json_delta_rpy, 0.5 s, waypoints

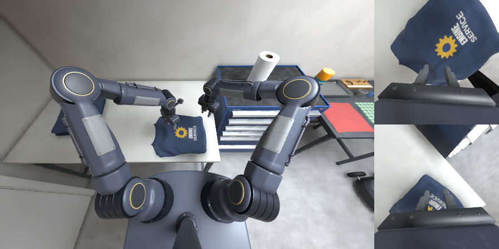R 526 -119 965, 7 0 -100, -65 -76 -5, 36. L 448 93 947, 0 0 -100, -74 -67 0, 41. Base. Head 0 57. Camera 43 0 1587, 54 0 -84, 0 -100 0

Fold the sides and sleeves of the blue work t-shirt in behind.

{"right": {"position": {"x": -2.8, "y": -13.5, "z": 11.6}, "rotation": {"roll": 1.3, "pitch": 0.4, "yaw": -21.0}, "grip": 0.41}, "left": {"position": {"x": 57.3, "y": 67.2, "z": -14.2}, "rotation": {"roll": 0.3, "pitch": -0.2, "yaw": -21.5}}, "base": {"forward": 0.0, "left": 0.1, "turn_left": 0.0}}
